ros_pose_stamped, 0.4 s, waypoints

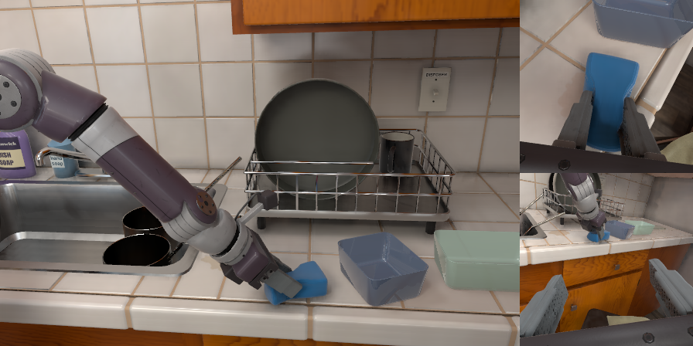R 332 -21 108, 58 81 -7, 77 -53 35, 94. L 571 361 28, 60 35 -72, 44 -90 -7, 33. Camera 613 -253 472, -12 92 -37, 99 12 -3
right_pose: {position: {x: 0.3320, y: -0.0206, z: 0.1081}, orientation: {x: -0.581, y: -0.445, z: -0.653, w: 0.195}}
right_gripper: {position: 0.0940}
left_pose: {position: {x: 0.5707, y: 0.3613, z: 0.0283}, orientation: {x: -0.908, y: -0.195, z: -0.353, w: 0.116}}
left_gripper: {position: 0.0331}

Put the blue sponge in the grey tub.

right_pose: {position: {x: 0.3324, y: -0.0202, z: 0.1079}, orientation: {x: -0.581, y: -0.445, z: -0.653, w: 0.195}}
left_pose: {position: {x: 0.5878, y: 0.3883, z: 0.0283}, orientation: {x: -0.909, y: -0.191, z: -0.352, w: 0.113}}
left_gripper: {position: 0.0302}
